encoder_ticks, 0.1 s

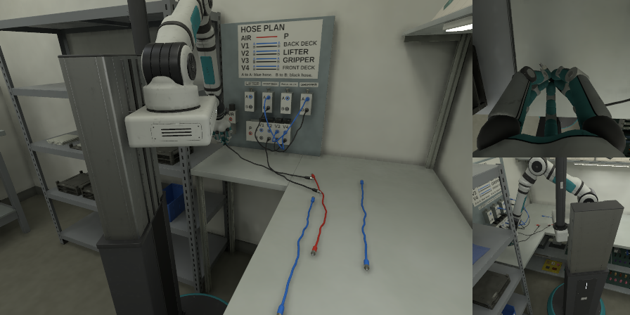R joints -81 49 108 94 -4 64, 169 571 113, 12 36 -92, 23 -92 -33, 11, tips 0 -13 147, 12 -4 146, 8 10 147, -8 10 147, -12 -4 146. Torso joints 895. Base. Camera 224 -713 530, 1 93 -37, 100 -2 -2
1130,2604,3282,3117,2006,2777,11,0,-13,147,12,-4,146,8,10,147,-8,10,147,-12,-4,146,895,0,0,2048

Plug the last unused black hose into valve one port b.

1112,2600,3283,3174,1966,2741,0,0,-13,146,12,-4,146,-1,8,143,0,8,143,-12,-4,146,895,0,0,2048
